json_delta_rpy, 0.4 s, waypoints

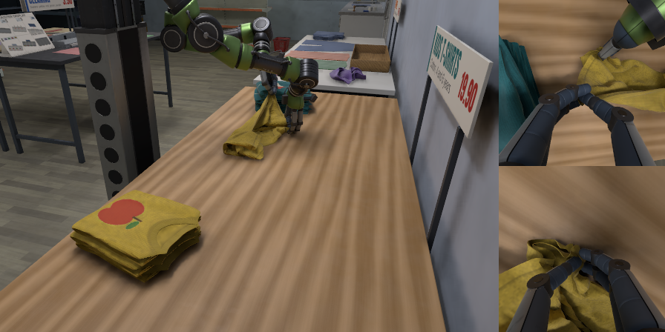R 515 91 17, -4 5 -100, 60 -80 -7, 0, tips 0 -9 146, 12 4 147, -12 5 147. L 414 181 126, 34 -10 -94, -15 -99 5, 0, tips 0 4 144, 12 4 144, -12 -6 146. Base. Camera 736 -1169 504, -26 85 -45, 96 29 0

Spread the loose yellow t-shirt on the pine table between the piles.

{"right": {"position": {"x": -0.7, "y": -6.2, "z": 6.2}, "rotation": {"roll": 0.9, "pitch": -0.9, "yaw": -1.0}, "thumb": {"thumb_x": 0.0, "thumb_y": 33.6, "thumb_z": -22.8}, "index": {"index_x": 0.0, "index_y": -27.2, "index_z": -16.2}, "middle": {"middle_x": 0.0, "middle_y": -26.2, "middle_z": -15.8}}, "left": {"position": {"x": 1.9, "y": -1.7, "z": 5.0}, "rotation": {"roll": -0.3, "pitch": 0.0, "yaw": 0.0}, "thumb": {"thumb_x": 0.0, "thumb_y": -29.6, "thumb_z": -20.9}, "index": {"index_x": 0.0, "index_y": 20.3, "index_z": -13.7}, "middle": {"middle_x": 0.0, "middle_y": 25.2, "middle_z": -13.9}}, "base": {"forward": 0.1, "left": 0.1, "turn_left": 0.0}}
